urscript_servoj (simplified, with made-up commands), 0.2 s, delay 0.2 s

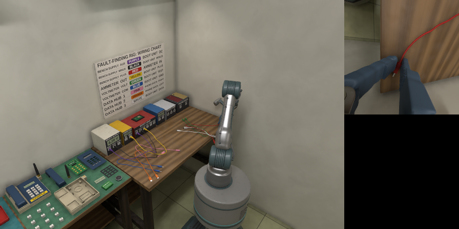R joints 68 31 102 29 39 10, 321 -521 11, 35 -6 -93, 92 -16 36, 12. Torso joints 23. Base. Camera -455 1008 1087, 56 -66 -51, -77 -64 -1
servoj([1.1902, 0.5487, 1.7848, 0.5139, 0.6758, 0.1706])
rq_move(220)
set_torso([0.023])
set_base([0.000, 0.000, 0.0000])

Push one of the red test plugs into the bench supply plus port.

servoj([1.2049, 0.5607, 1.8036, 0.5930, 0.6519, 0.0872])
rq_move(233)
set_base([0.000, 0.000, -0.0002])
